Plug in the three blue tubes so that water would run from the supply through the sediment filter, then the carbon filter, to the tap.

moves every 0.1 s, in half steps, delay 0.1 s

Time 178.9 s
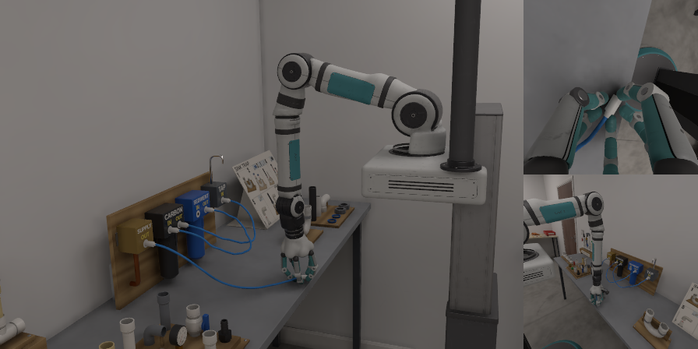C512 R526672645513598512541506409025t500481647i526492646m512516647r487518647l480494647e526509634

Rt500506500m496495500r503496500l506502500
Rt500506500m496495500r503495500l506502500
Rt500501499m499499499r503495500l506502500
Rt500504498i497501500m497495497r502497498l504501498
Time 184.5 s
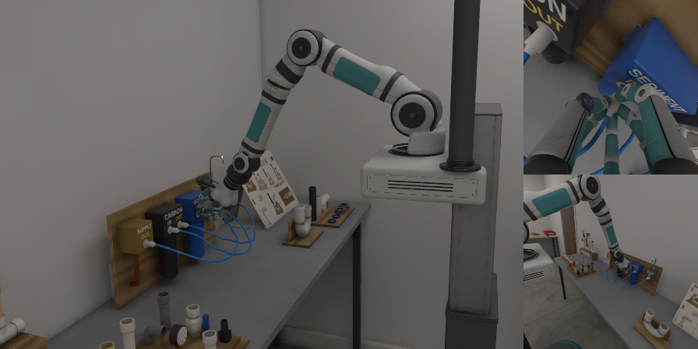C512 R450627678445577533562511578011t500488647i523492646m510512647r494511645l489496645e534493632

R500504504i486505492m487484488r506488492l514505491
R502504504
R502504504
R498500505t500515491i484506491m486482486r508486490l516505489
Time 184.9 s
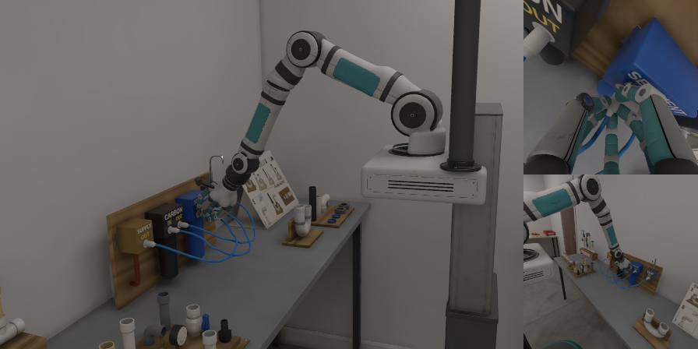C512 R449628679445576533562511578012t500488647i523492645m509512648r493512645l489496645e533494633

R494498505t500517490i482506491m485480485r509485489l518506488
Ri482506490m485480484r510484488l519506487
R497498504
hold
hold
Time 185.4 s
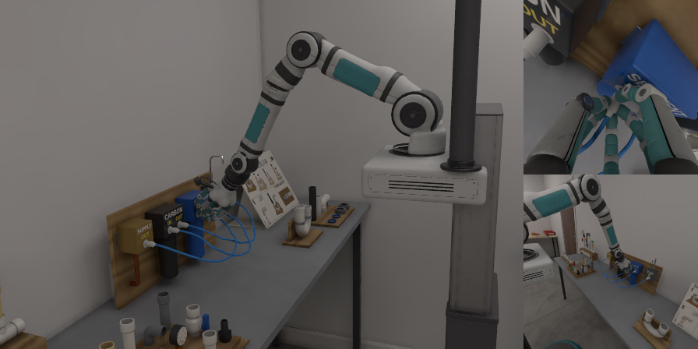C512 R449627679445577533562511578011t500488647i523492645m509512647r493512645l489496645e533494633

R496498506503500505500
R496498506504498512500
R496496504507498519500
R494494505510498524500
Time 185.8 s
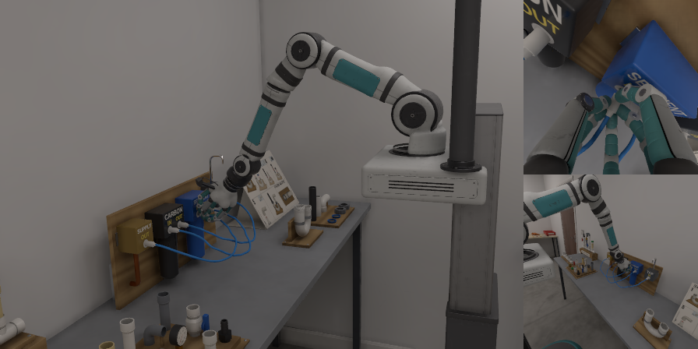C512 R449628679439571534560513579011t500488647i523492645m509512647r493511645l489496645e533495634

R492492506513498530500
R493492508515496535500
R493490508516496537500
R493488508517496538500
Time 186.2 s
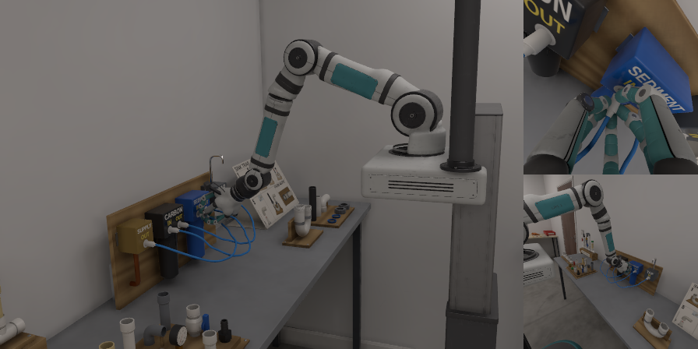C512 R449629679425554539555518582011t500488647i520494644m508513648r493511644l489496645e531501636

R489492510517496538500
R492502506515496535500i490503495r509487491l516506489
R494496505514496533500
R494494505513496530500
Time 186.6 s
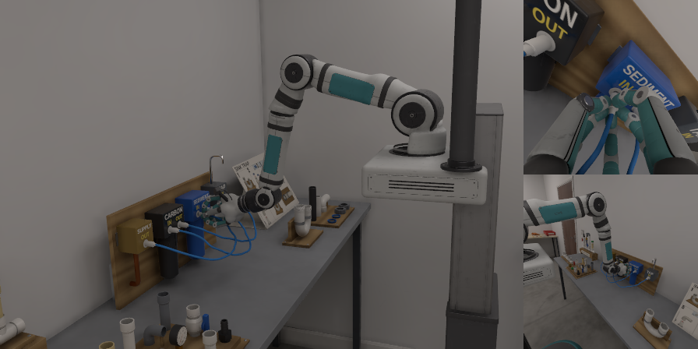C512 R448628680413529541547522585010t500488647i515495642m507513647r494509643l491496644e528512640

R494492505510498524500
R494490505506498517500
R494490505504498512500
hold
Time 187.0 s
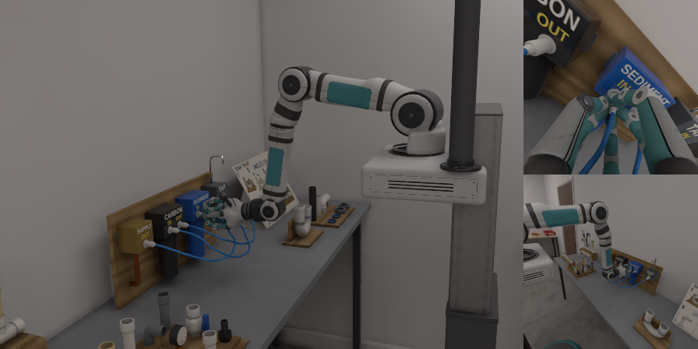C512 R448628680410518541544523587009t500488647i516494642m507513647r495509643l491496644e527519641

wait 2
Rt500521486i485506490m484475479r511483486l521508484
Rt500533473i469511474m475463458r520470468l535513465
Rt500542458i460514454m471457434r525463447l543515443
R493490504501500502500i460514454m471457433l543515443
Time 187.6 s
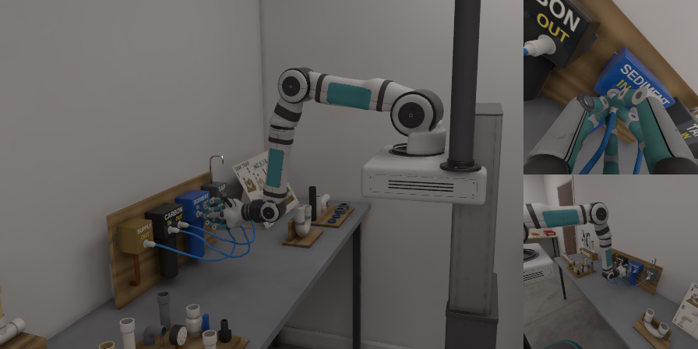C512 R448628680410517540544523587007t500489646i515494642m506513647r495508641l492496643e527519641

R492492502498506496500t500541458r525465449
R491494500496510493500m474457435r525465450l542516443
R482496504
R474496511499502498500
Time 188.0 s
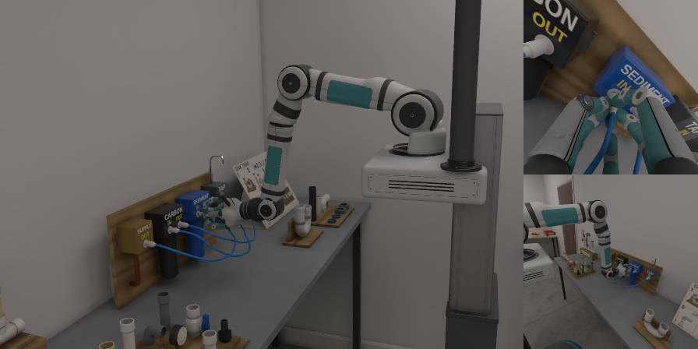C512 R448628679413522544549523584006t500489646i515495642m503513646r495507641l493497643e526517639

R468496516
R462496517
R465498515
hold
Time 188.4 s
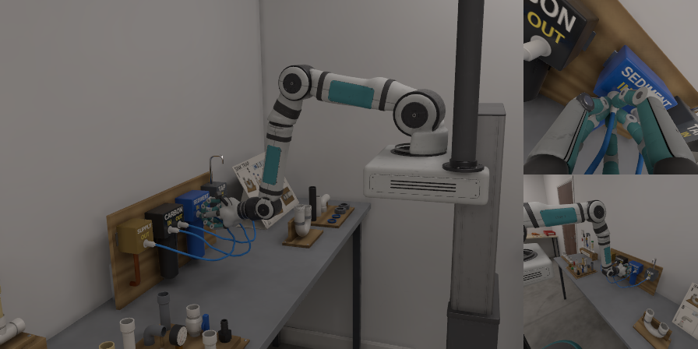C512 R447628680413522545549523584006t500489646i516495642m502513646r495507641l493497643e526517638

hold
R479498511t500538465i462512462m476458445r523467458l540514452
R489498505t500534471i467511470m478461455r521470467l536513461
R501498502t500530477i472509477m481464464r518475475l532512470
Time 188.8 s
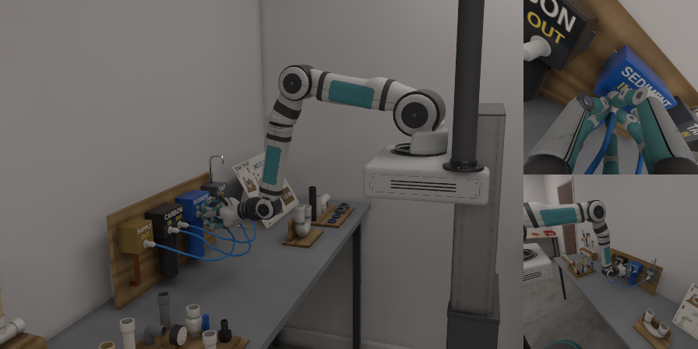C512 R447628680413522545549523584006t500489646i516495642m503513646r495507641l493497643e526517638

R508498498500500500500t500525482i478507484m484469472r514479482l526510478
R508498498t500520487i484506490m488474480r511485489l520508485
Rt500519488i486505491m489476482r509487490l518507486
R505498497t500518489i488504493m490477484r508488492l516507488
Rt500517490i489504493m490478485r507489492l515506489
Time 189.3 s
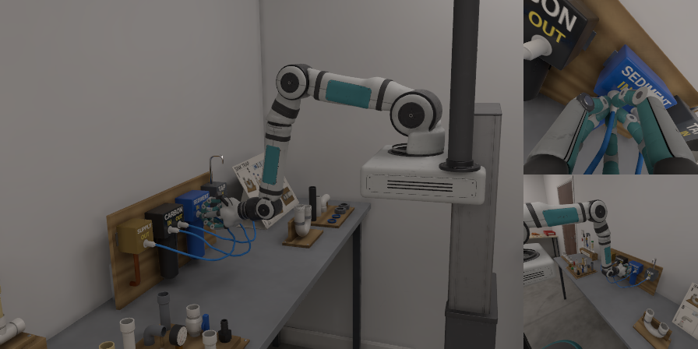C512 R447628680413522545549523584007t500488647i516494642m504513647r496507641l492496644e526516638

Rt500516490i490504494m490480485r507490493l514506490
Rt500507494i496502497m495488491r502497497l506503495
Rt500491499i507498502m506503498r492510503l489498501
Rt500479500i515496504m514514500r485520505l477494503
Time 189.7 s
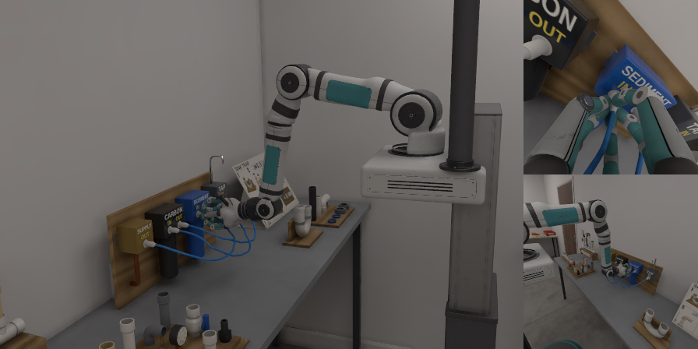C512 R447628679413522545549523584008t500488647i517494643m504514647r496507642l492496644e526516638

Rt500479501i516495504m516515500r485519505l477494503
Rm513513501
R503498501i505499501m506505501
hold
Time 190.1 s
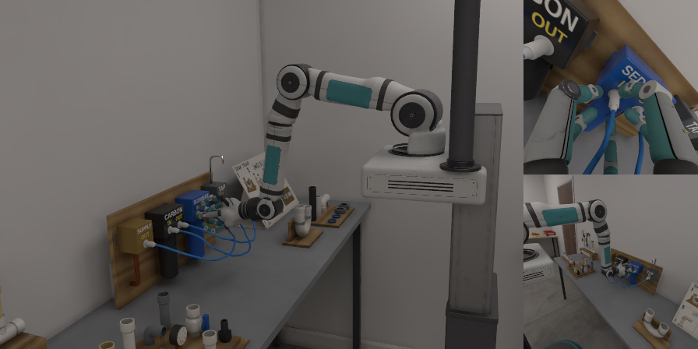C512 R448628679413522545549523584051t500466647i532489647m520528646r481526647l469490646e526516638

R504498500
R512496496499500498500
R522494491497500495500
R538484486496500491500
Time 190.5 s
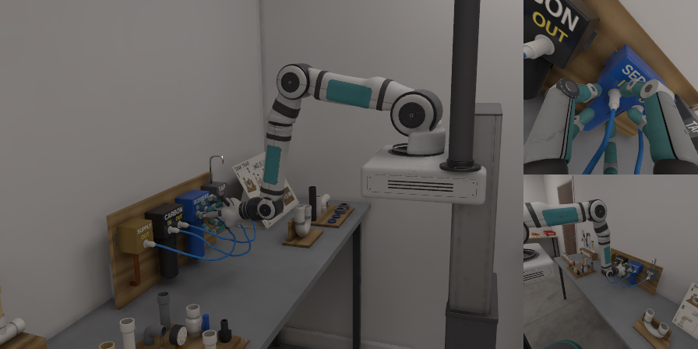C512 R449628678414523545550523584053t500465647i533490647m521528647r480527647l468490646e526514638

R547470481495500489500
R544458480494500487500
R541452484492502488500
R544448498488504481500
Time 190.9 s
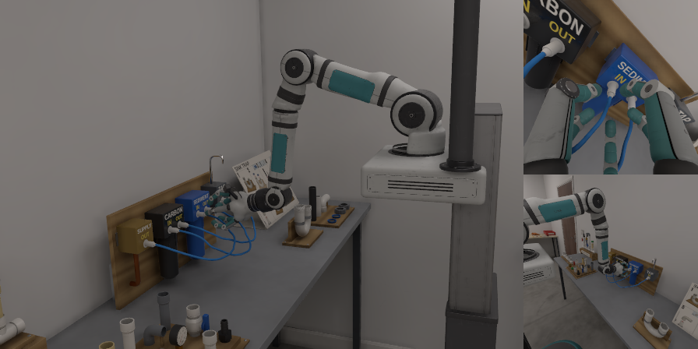C512 R458622674416533544552522583053t500465647i533490647m521528647r480527647l468490646e531500636

R553450516487506473500
R565460537484512472500
R573472553483516470500
R574478559484516472500
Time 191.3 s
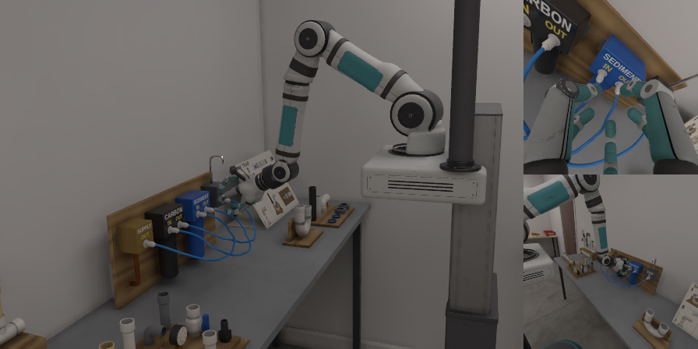C512 R471613679427553544561520576053t500465647i533490647m521528647r480527647l467490646e545481635

R572480560484518477500
R567484554486518480500
R558486545490514485500
R540488531493510490500
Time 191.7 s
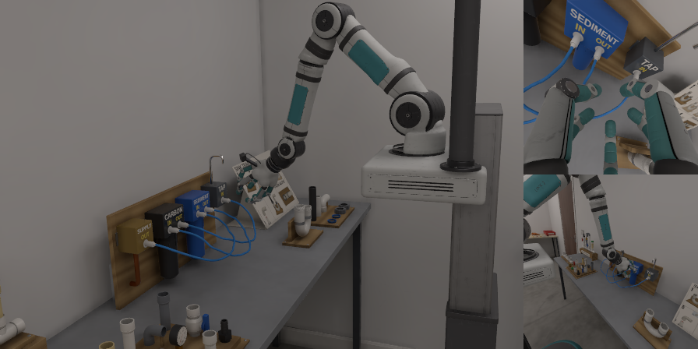C512 R487610692443569545573517566053t500465647i533490647m521528647r480527647l467490646e555473637

R525490519495506494500
R513494509
hold
hold
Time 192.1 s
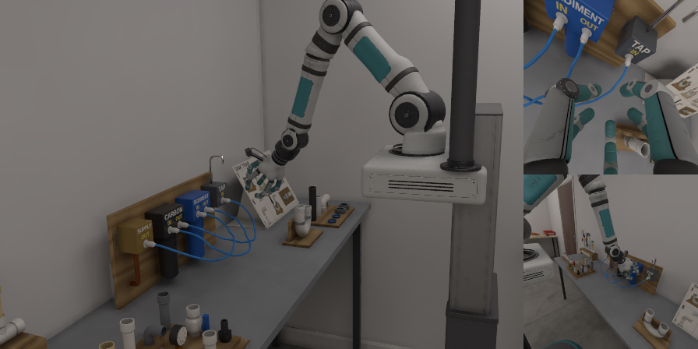C512 R491608695448572545576516563053t500465647i533490647m521528647r480527647l467490646e558472637

hold
hold
hold
hold
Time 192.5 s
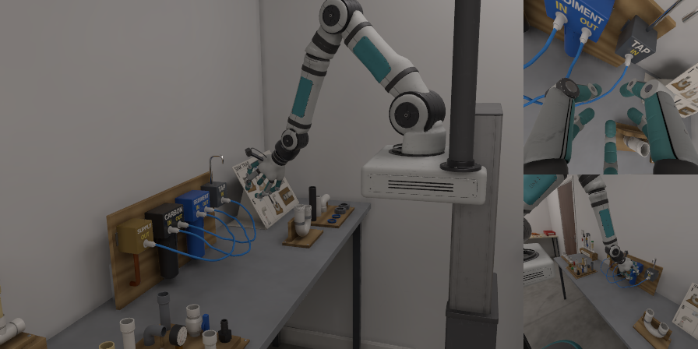C512 R491608695448572545576516563053t500465647i533490647m521528647r480527647l467490646e558472637

hold
hold
hold
hold
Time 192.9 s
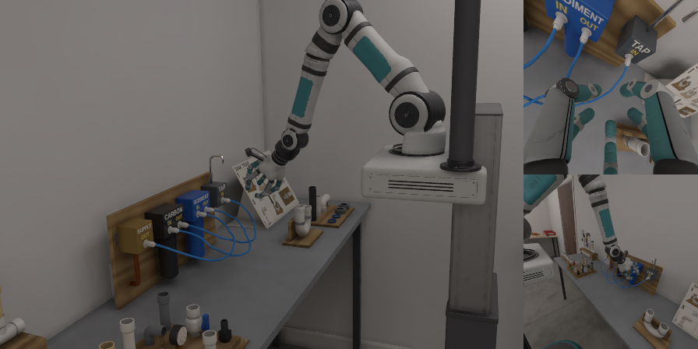C512 R491608695448572545576516563053t500465647i533490647m521528647r480527647l467490646e558472637

done
